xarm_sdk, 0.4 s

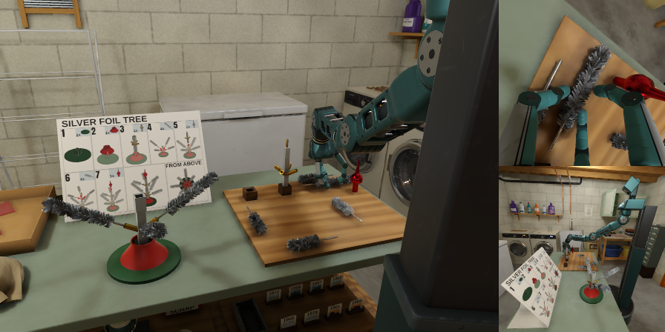R 664 73 35, -4 -32 -95, -91 -38 17, 44, tips 0 -30 153, 26 15 153, -26 15 153. Base. Camera -461 260 526, 93 8 -37, 8 -100 1
arm.set_servo_cartesian([664.3, 72.5, 34.7, 169.9, -15.8, -64.7])
arm.set_gripper_position(253)
arm.move_thumb(0.0, -30.3, 153.3)
arm.move_index(26.4, 15.2, 153.0)
arm.move_middle(-26.0, 15.0, 153.0)
base.move(0.0, 0.0, 0.0)

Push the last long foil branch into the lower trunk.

arm.set_servo_cartesian([664.3, 72.5, 34.4, 169.9, -15.8, -64.7])
arm.set_gripper_position(0)
arm.move_thumb(0.0, -3.0, 139.6)
arm.move_index(-2.3, -1.5, 136.7)
arm.move_middle(2.6, -1.7, 136.0)
